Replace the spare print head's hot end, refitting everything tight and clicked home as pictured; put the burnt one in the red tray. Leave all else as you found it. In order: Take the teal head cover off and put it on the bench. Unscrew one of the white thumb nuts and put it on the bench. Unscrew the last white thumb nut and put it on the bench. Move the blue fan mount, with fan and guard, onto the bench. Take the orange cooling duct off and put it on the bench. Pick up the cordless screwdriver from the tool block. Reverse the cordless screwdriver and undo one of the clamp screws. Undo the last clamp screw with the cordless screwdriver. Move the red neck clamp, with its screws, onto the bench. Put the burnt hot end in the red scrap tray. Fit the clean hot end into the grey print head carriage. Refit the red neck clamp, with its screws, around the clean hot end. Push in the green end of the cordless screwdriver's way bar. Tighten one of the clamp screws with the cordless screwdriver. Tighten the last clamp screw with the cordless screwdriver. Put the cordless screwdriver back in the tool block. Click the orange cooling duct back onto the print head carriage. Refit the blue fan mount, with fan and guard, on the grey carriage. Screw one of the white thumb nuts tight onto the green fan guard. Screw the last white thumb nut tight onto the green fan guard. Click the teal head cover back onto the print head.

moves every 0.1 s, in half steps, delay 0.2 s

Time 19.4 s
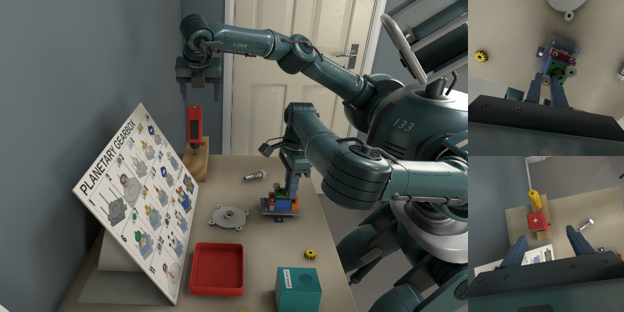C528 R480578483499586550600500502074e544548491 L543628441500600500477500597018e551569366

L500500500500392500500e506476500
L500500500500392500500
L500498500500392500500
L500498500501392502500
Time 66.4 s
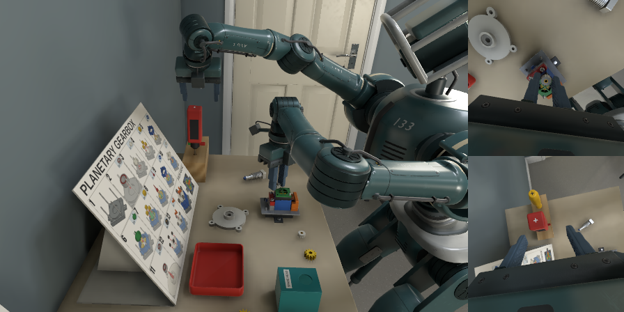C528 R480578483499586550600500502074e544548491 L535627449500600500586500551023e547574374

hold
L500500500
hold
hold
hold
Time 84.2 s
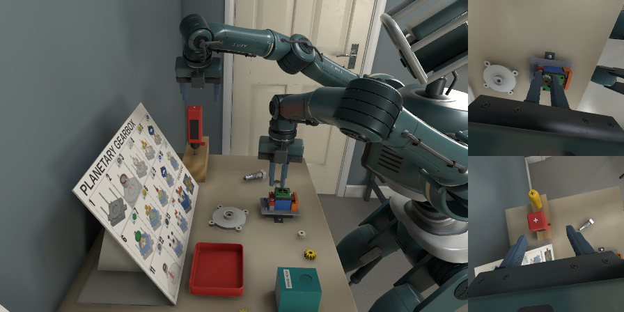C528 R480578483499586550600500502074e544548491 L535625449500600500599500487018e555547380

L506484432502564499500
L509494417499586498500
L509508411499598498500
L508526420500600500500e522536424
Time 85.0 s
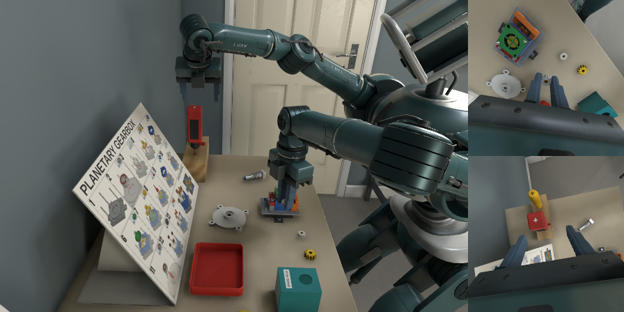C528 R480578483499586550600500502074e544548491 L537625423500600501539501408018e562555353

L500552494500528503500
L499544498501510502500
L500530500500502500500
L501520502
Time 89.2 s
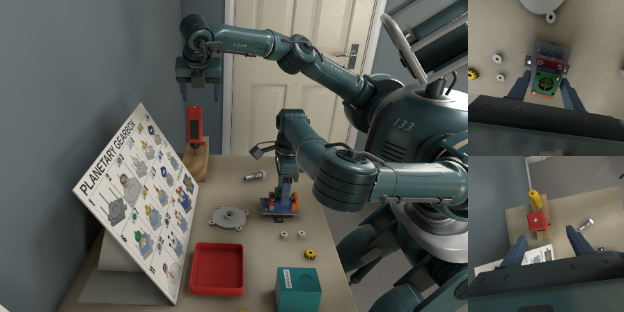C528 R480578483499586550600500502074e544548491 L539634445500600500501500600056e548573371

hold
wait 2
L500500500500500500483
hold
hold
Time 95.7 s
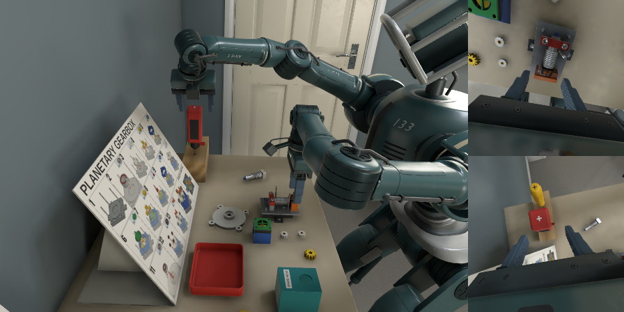C528 R477586484499586550600500502070e542552492 L547632445500600500501500600060e549572370

hold
hold
hold
L500500500500500500481
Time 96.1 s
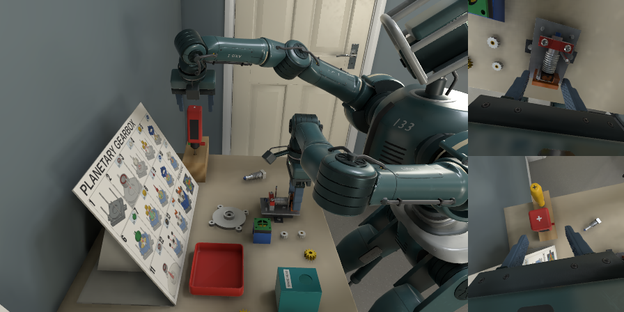C528 R477586485499586550600500502070e542552492 L547636445500600500501500600060e548574370

hold
hold
hold
hold
hold
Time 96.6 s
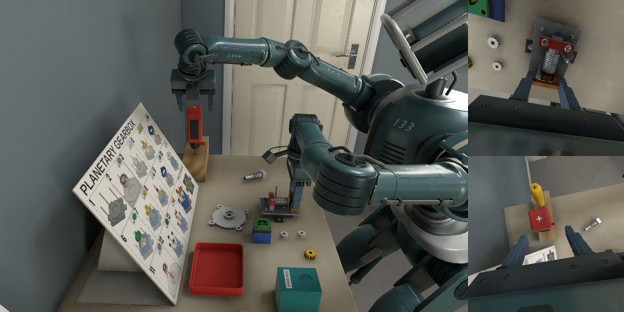C528 R477586484499586550600500502070e542552492 L547636445500600500501500600046e548574370

R498502501 L500498500500500500495
R495506504 L500494500
R494512508 L500490500
R493520514 L500488500
R493530519 L500486500
R494536524500502500500 L500480500
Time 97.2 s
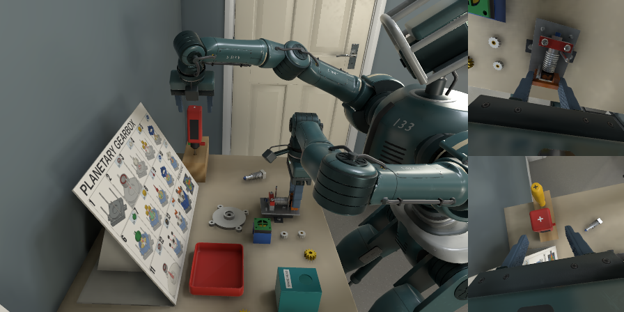C528 R476587485499586550600500502070e542553492 L547635445500600500501500600045e548574370

R497538524 L499468498e505478496
R498538523 L498454494e508470494
R498534520 L495452475
R499530517 L489458447
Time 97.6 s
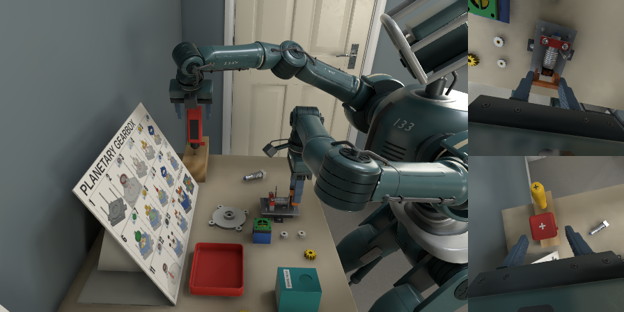C528 R474595490499586550600500501070e540554499 L547630445500600500501500600045e549571369

R499526514 L484470422
R499520511499502498500 L482482408
R501514507 L483492405
R500510506500500500500 L481500403
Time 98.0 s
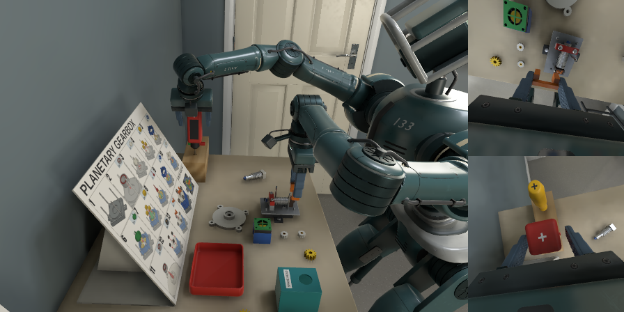C528 R474602494499586551600500501070e539554504 L544621434500600500501500600045e554567359

L481510403
R501502502 L481520406e557518434
L484534419e550518448
L487548438
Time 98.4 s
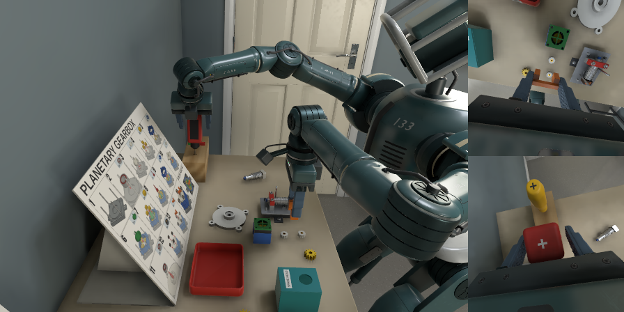C528 R474604496500586550600500500070e539555505 L540621413500600500501500600045e565571342

L492554460
L496550480
L499538493
L500524497
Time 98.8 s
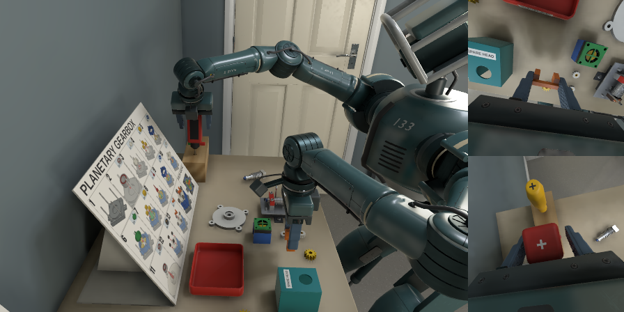C528 R474604496500586550600500500070e539555506 L537630399500600500501500600045e573576333

L500514500
hold
hold
hold
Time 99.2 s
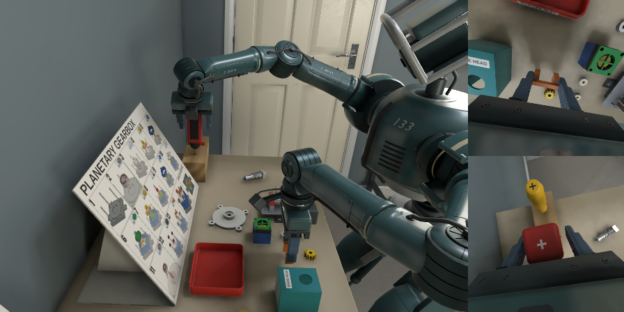C528 R474604496500586550600500500070e539555506 L537636398500600500501500600045e574579332

L500510500
L500520500
L500522500
L500516500
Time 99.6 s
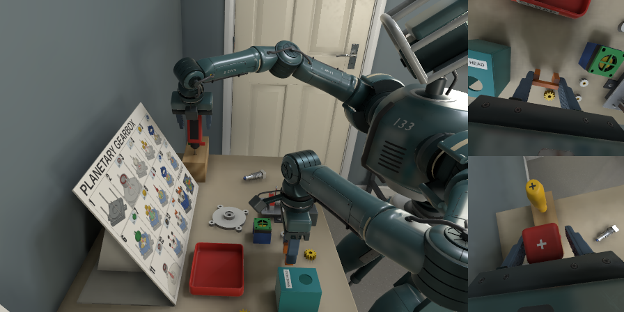C528 R474604496500586550600500500070e539555506 L537638398500600500501500600045e574580332

L500508500
hold
hold
R500500500500500500462 L500500500500500500540
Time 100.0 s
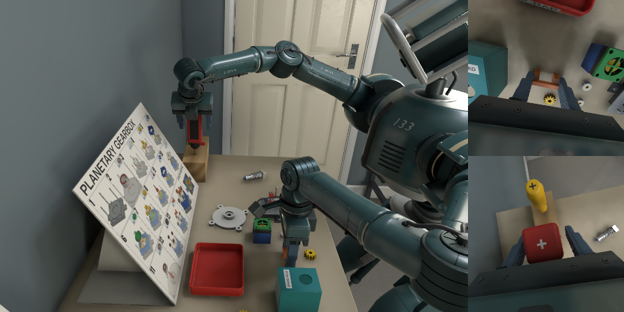C528 R474604496500586550600500500070e539555506 L537641398500600500501500600045e574581332

L500500500500500500540
L500500500500500500538
hold
hold
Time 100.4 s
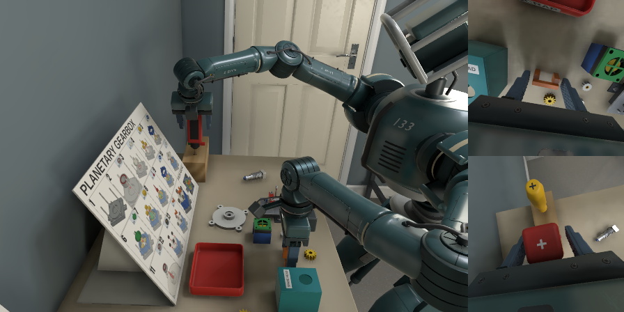C528 R474604496500586550600500500070e539555506 L537641398500600500501500600063e574581332

hold
hold
hold
hold
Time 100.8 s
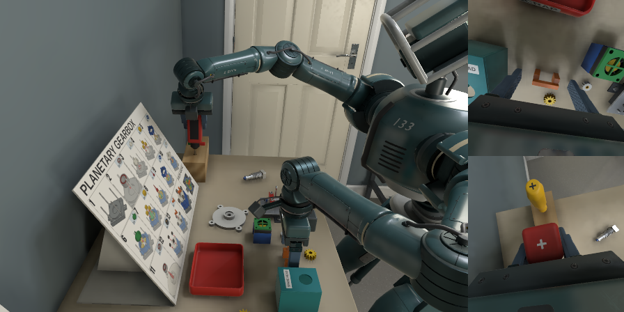C528 R474604496500586550600500500042e539555506 L537641398500600500501500600088e574581332

hold
R500498500
R500486500
R500468500 L500498500
R502442499 L500488500
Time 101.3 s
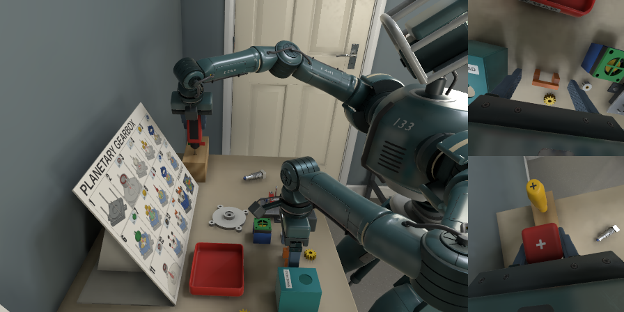C528 R474604496500586550600500500042e539555506 L537641398500600500501500600088e574581332

R502422499 L500474500
R503416497500492500500 L500452500
R507424496500480500500 L500438500
R522444492500466500500 L501438502502496496500
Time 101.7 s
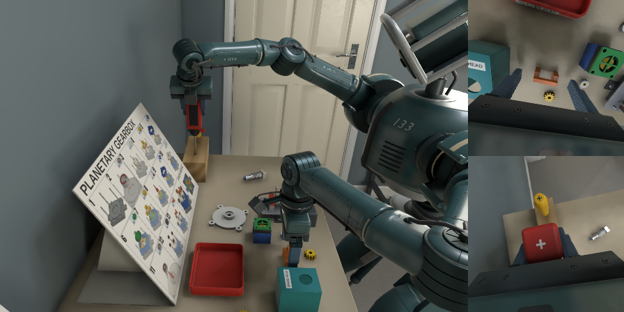C528 R474591496500587550600500501042e540552503 L537637398500600500501500600088e574580332

R535466486500456500500 L502448506501494492500e495472507
R543476482500450500500 L501452507499492490500
R549480480500442500500 L500448516500486487500
R558488475499428498500 L499442533502476477500
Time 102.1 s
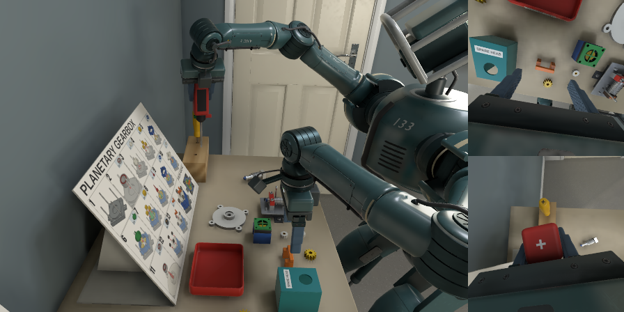C528 R480581493486586548596500529042e546542509 L537624398504600501498499600088e574575333

R565494469499416498500e548472588 L497438549504468471500
R570498468499406498500e548486591 L496438566509462464500
R576500463499398498500e543506597 L495440578512456458500
R579500460499394498500e536522595 L491446583516454457500
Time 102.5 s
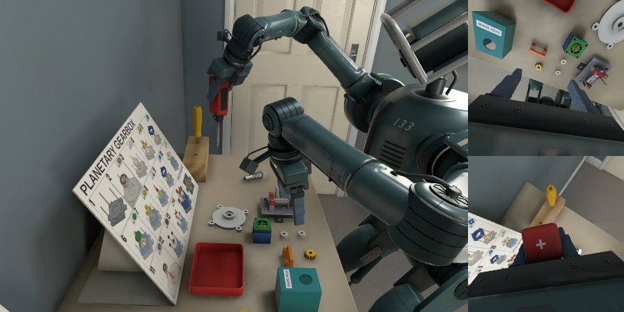C528 R492579487461586532564500577042e556534527 L537611407522597505478500598088e567569340

R580500459500392500500e529534588 L490450587521454459500
R585502458502392499500e524544579 L489454590525454461500
R589504459500394497500e518548565 L488458591527454464500
R590504461500398497500e513546552 L489460596530454467500
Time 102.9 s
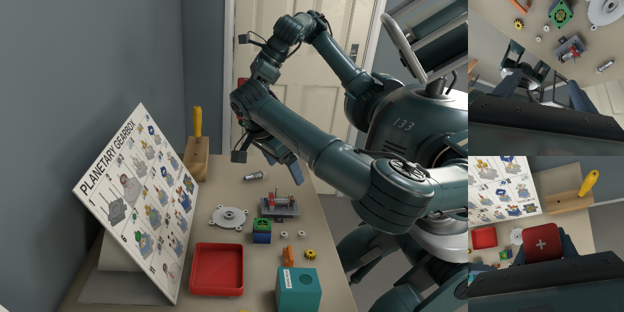C528 R510579478450586494488500599042e564538548 L535599425546584530446500584088e558567352

R590504464500408497500e504538536 L491464601532454470500
R579504470499428498500e500528521 L498474603533458475500
R562502477499448498500e498518510 L506488597530464483500
R543502482500466497500e497508503 L513506581522474489500
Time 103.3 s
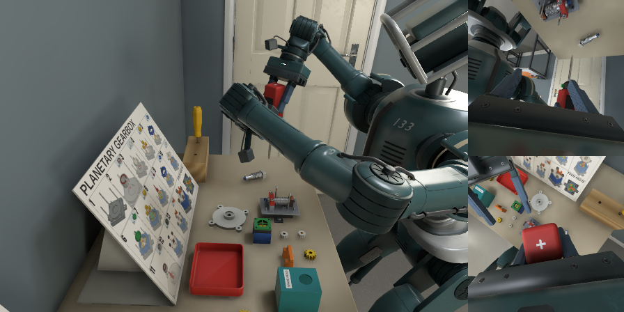C528 R529580469467587463425500566042e567547559 L533590447549561563421501561088e555571356

R525500489499482498500 L519518563513484494500
R512500495500492500500 L520524549507492499500
L521522540
R500498500 L516518526
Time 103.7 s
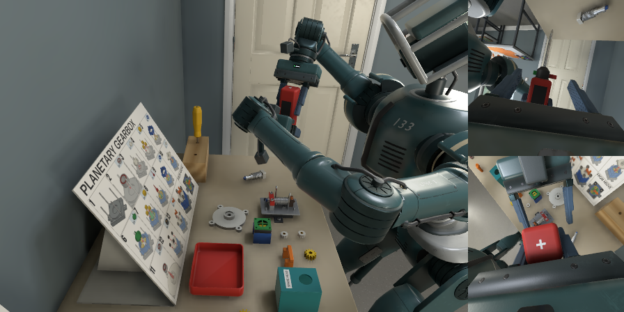C528 R537581466476587456412500548042e567550561 L536591464541547578412501547088e553577357

L509512514
L504504507
hold
L500500500
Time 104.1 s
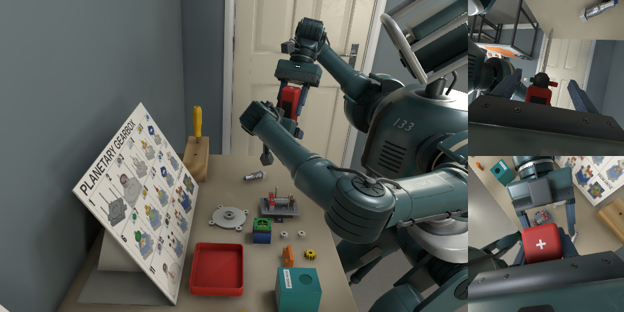C528 R538581466476587456412500547042e567550561 L539595469541547578411500546088e552578360

hold
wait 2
L510498497e503492495
L519498495e507488489
L525496492
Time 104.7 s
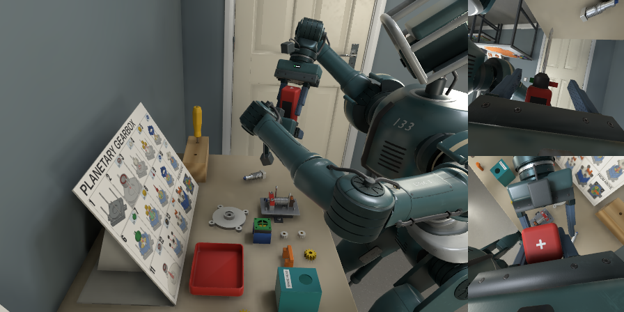C528 R537581466476587456412500547042e567550561 L539595469541547578411500546088e552578360

L528496490
L523496493
L517498496
hold
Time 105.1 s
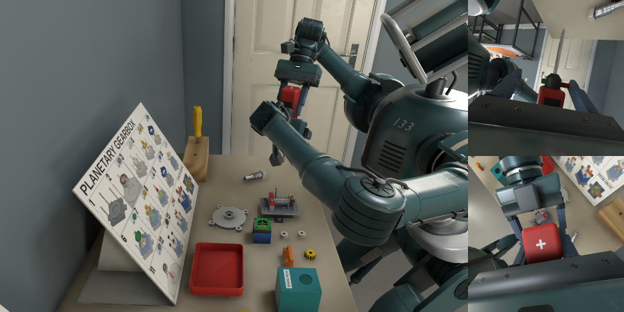C528 R538581465477587456412500547042e567550561 L545594467540547578411500546088e554577356

L502498499
L492494491
L485488482
L477482472
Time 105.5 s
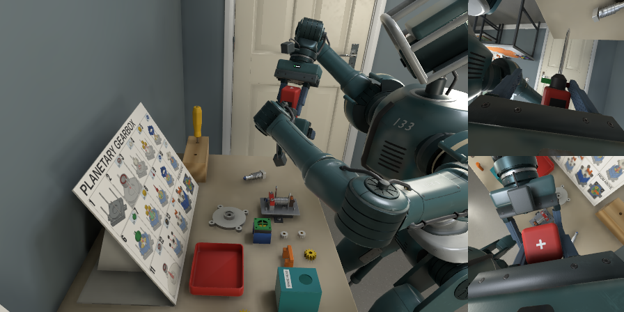C528 R537581466476587456412500547042e567550561 L546594467541547578411500546088e554576355

L472480463497504500500
L478492448488514505500
R500498500 L486508433479526512500
R498498494 L494526421471536522500
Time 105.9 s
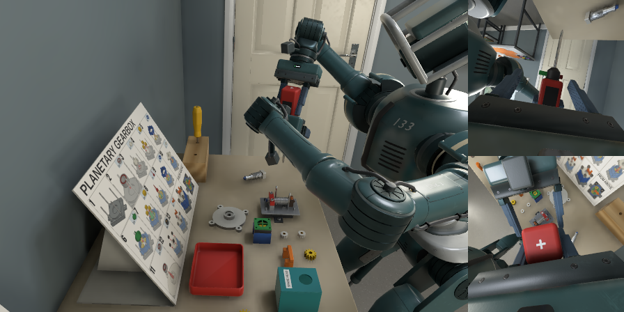C528 R538581466476587456412500547042e567549561 L541590459542549576413500548088e555576353

R494498487 L499542415465544527500e501468510
R489500475 L500548416465548532500
R484500466 L500548422467550535500
R480502454 L498548423471550537500
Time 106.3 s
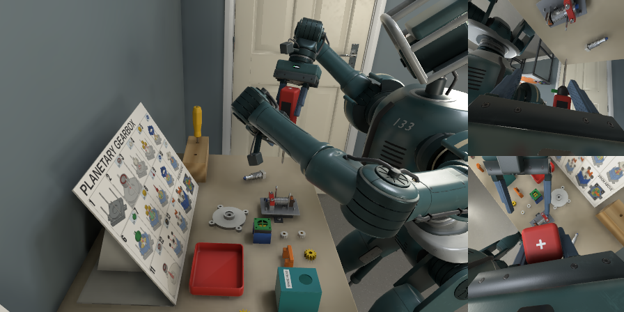C528 R536581463476587456412500547042e566549559 L539597442550571550430499571088e556571354

R476504447497500500500 L496548427474548540500
R476510447 L495550429478548542500
R480514454 L495548431482548544500e524492467
R486520468 L494546434488544542500e531498459
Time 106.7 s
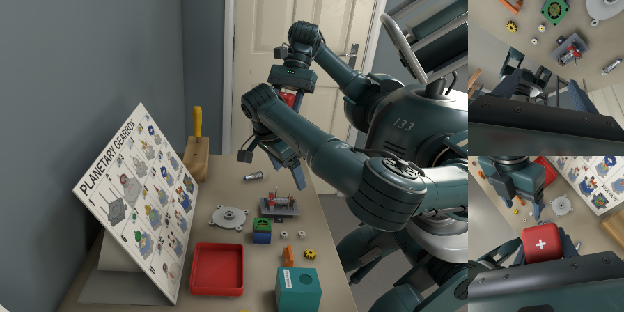C528 R531582453477587456412500547042e560546551 L538607426537591517460499592088e557568354

R492524481 L497544440492538538500e535508452
R496526493 L499538452496530529500
R500522497e498502501 L498530463497522521500
R501516502e501500502 L498522473499514514500
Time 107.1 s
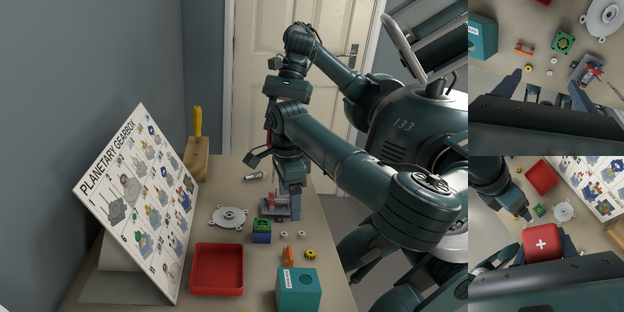C528 R528587447476587456412500547042e555546545 L537617412510599502491499600088e563568345

R501506502e501502502 L500514482499510508500
R500502500e500502503 L501508489
R500500500
hold
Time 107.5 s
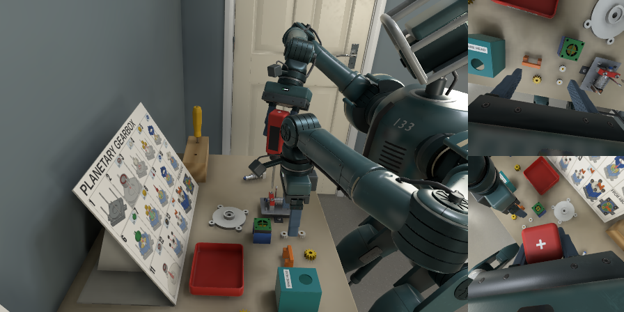C528 R528591447476587456412500547042e555547545 L537622406500600500502500600088e568571339

hold
R500502503
R500506503
R500510503
R501510502
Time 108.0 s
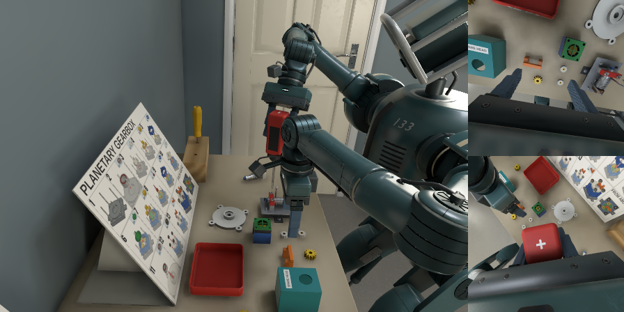C528 R528591447476587456412500547042e555547545 L537622406501600500502500600088e569571338

R500510500
R500512500
R500512500
R501512502
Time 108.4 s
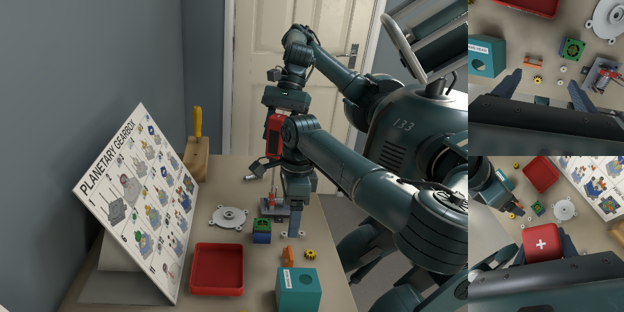C528 R528594447476587456412500547042e554548545 L537622406501600500502500600088e569571338

hold
hold
R500514500
hold
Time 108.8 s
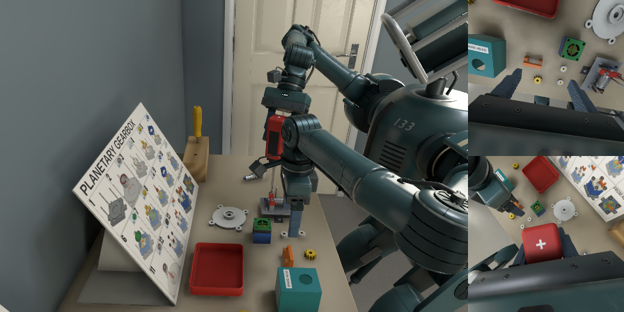C528 R528594447476586455412500548042e554548545 L537622406501600500502500600088e569571338

hold
hold
hold
hold
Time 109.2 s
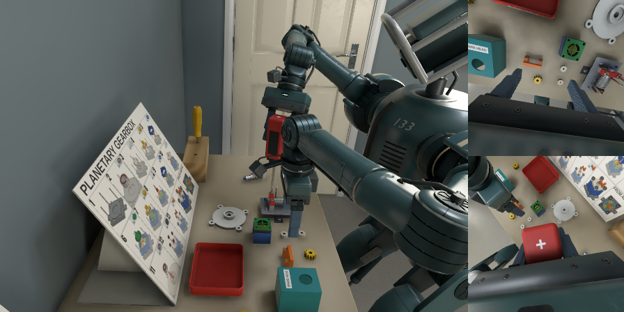C528 R528594447476586455412500548042e554548546 L537622406501600500502500600088e569571338

hold
R500516500502498499500
hold
hold
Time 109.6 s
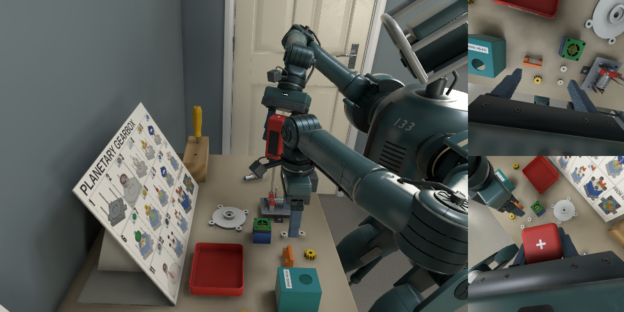C528 R528594447476586455412500548042e554548546 L537622406501600500502500600088e569571338

hold
hold
hold
hold
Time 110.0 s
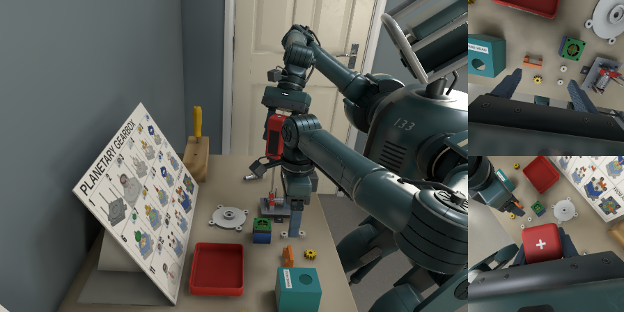C528 R528593447476586455412500547042e554548546 L537622406501600500502500600088e569571338

hold
hold
hold
hold
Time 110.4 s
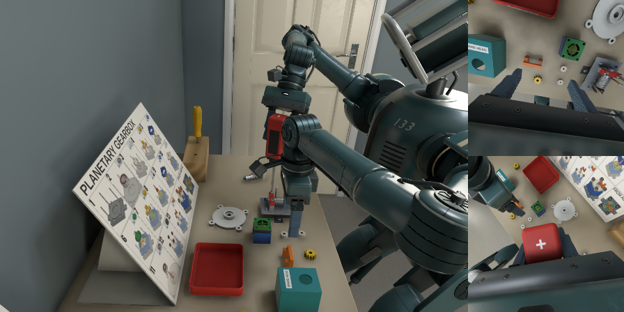C528 R529593447476586455412500547042e554548546 L537622406501600500502500600088e569571338

hold
hold
hold
hold
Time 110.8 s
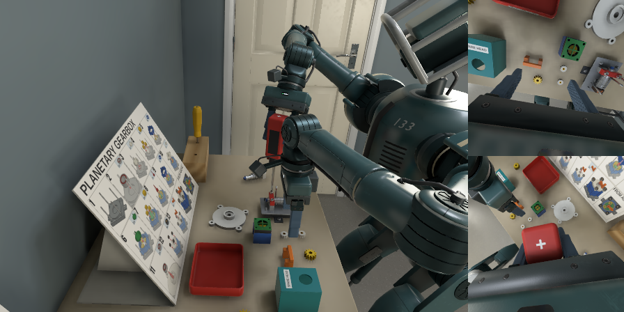C528 R528593447476586455412500547042e554548546 L537622406501600500502500600088e569571338

hold
hold
R500506500
R499496498
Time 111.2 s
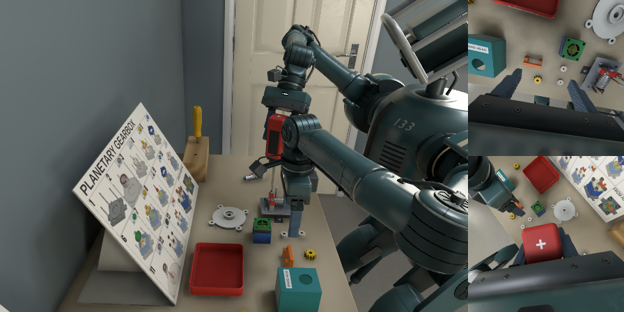C528 R528593447476586455412500547042e554548546 L537622406501600500502500600088e569571338

R499482493
R501470486e503480485
R501478473e497480474
R500494463e490486466
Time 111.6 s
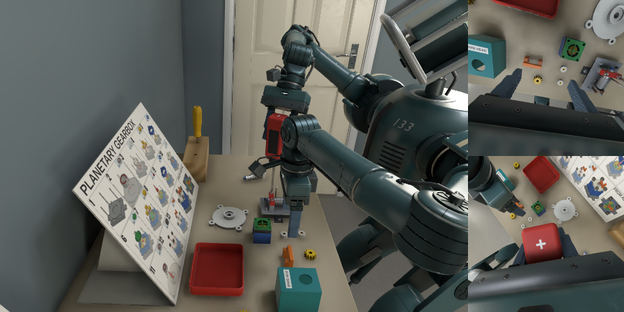C528 R528592446477587456412500547042e554548545 L537622406501600500502500600088e569571338

R500502469e490492472
R500504482e494496487
hold
hold
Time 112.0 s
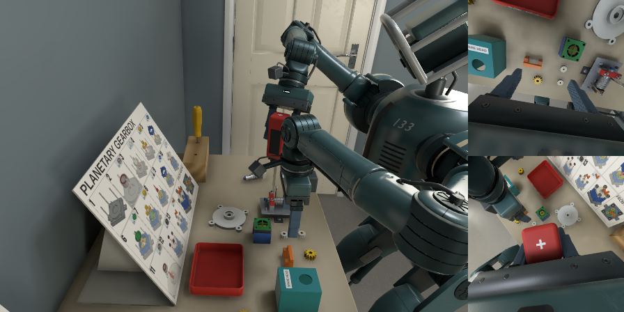C528 R528590440477587456412500547042e552544538 L537622406501600500502500600088e569571338

hold
R500504500
R499508498
R499510498
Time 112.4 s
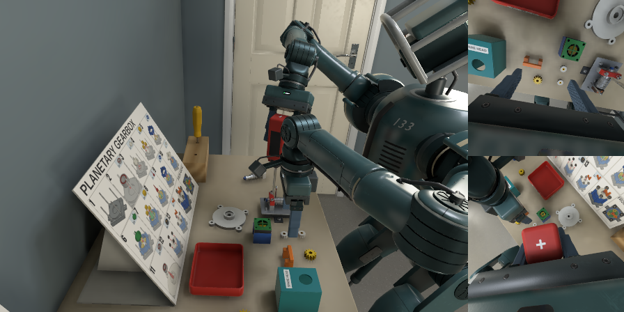C528 R528591439476586456412500547042e552544538 L537622406501600500502500600088e569571338

R500510500
R501512502
R501512502
R500510500
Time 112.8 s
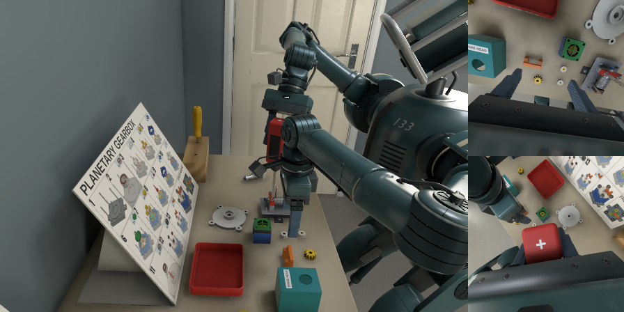C528 R528593439476587456412500547042e551545537 L537622406501600500502500600088e569571338

R500512500
hold
hold
hold
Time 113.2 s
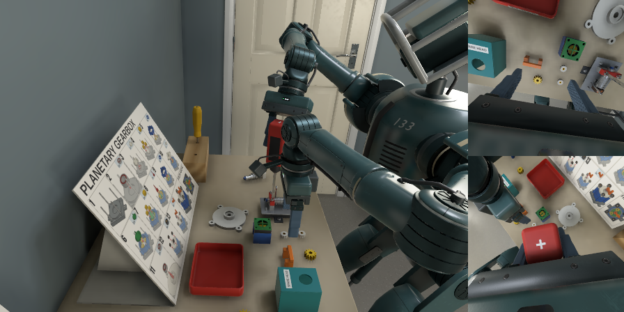C528 R528594439476586455412500547042e551546538 L537622406501600500502500600088e569571338

hold
hold
hold
hold
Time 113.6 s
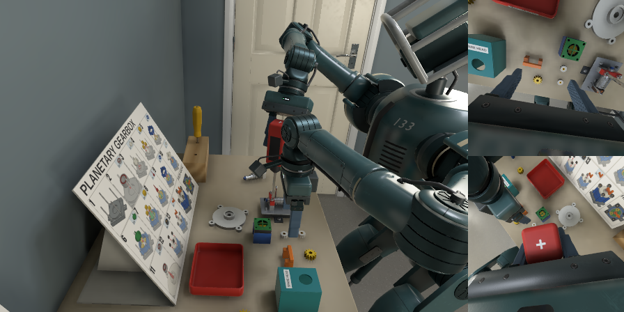C528 R528594439476586455412500547042e551546538 L537622406501600500502500600088e569571338

hold
hold
hold
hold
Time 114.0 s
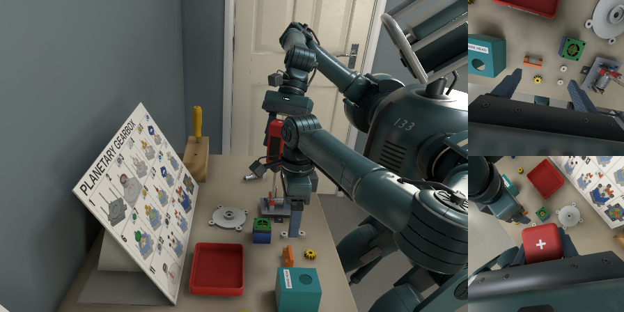C528 R528594439476586455412500547042e551546538 L537622406501600500502500600088e569571338

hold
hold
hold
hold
